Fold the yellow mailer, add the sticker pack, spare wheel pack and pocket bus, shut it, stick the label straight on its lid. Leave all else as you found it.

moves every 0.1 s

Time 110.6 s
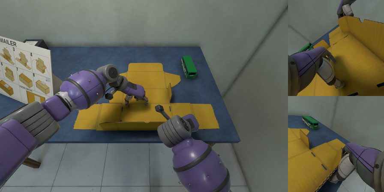C552 R536633317488596525590500543042t515507625i514585626m507543574r490541566e558603232 L490639349500600501401500490049t517497624i515410625m506456574r490460566e431574288 E500552

R495488506494484497500t501512499i502488499m500500497r500500497
R494487506494484497500t502517498i502483498e505499511 Li500495500
R493486505494485496500t502510499i501491499m500500497r500500497
R491485505494486495500t502508499i501493499m500500497r500500497
R489483505493486494500t501504500i500496500m500500497
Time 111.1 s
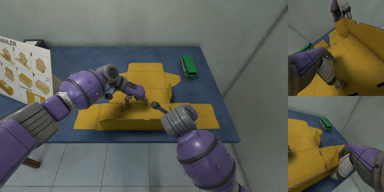C552 R532626319491599511574500567022t514521623i515572624m507543570r490541562e561602239 L490639349501600501401501490049t517497624i515410626m506456574r490460566e431574288 E500552

R488483504493488493500t501502500i500497500m500500497r500500497
R491489503496493496500m500501498r500501498
R496496501498497499500t501500500i501498500m500501500r500501500
Rm500500502r500500502
R499500501500500500500t501499500i501499500m500500503r500499503
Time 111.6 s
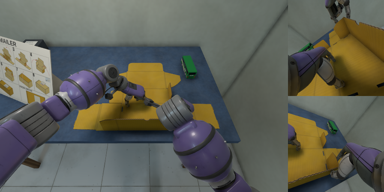C552 R530621319496600503566500575021t514522624i515572625m507544567r490542559e560601245 L490639349500600501401501490049t517497624i515409626m506456574r490460566e431574288 E500552

Rm500500503r500499503
R499501502500500500500t501502500i501497500m500500503 Li500496499
R500503502497496499500t502512498i502487497m500500501
R500504503494491497500t502523494i503476493m500500498r500501498
R501505503493490496500t502525493i503475492m500500497r500500497
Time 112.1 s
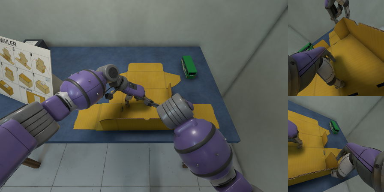C552 R530621319497600500562501578016t515525623i516567624m507544571r490541563e561601247 L490639349500600501401500489050t517497624i515408625m506456574r490460566e431574288 E500552

R500505503493489497500t502519495i502484495m500500497r500500497
R496504502496488499500t504521494i503485495m500500497r500501497 Li500497500
R492504501498487501500t504524492i503482494m500500497r500501497
R489504501499485502500t504525491i504481493m500500497
R489504500500486502500t506528489i504477491m500500497r500501498e511497499
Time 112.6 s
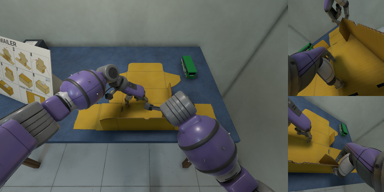C552 R528622320502600492540506591000t512536621i518554621m507544565r490542557e564600248 L490639349500600501401500489050t516497624i515409625m506456574r490460566e431574288 E500552

R491502500500487502500t507523491m500501498
R491500499500489502500t507518493i502482492 Lt501501501i500499500
R490501498500492501500t508518493i502480491
R490501497500495501500t508520492i503479491 Lt501498501i500501500
R491501497500496501500t509522491i504478490
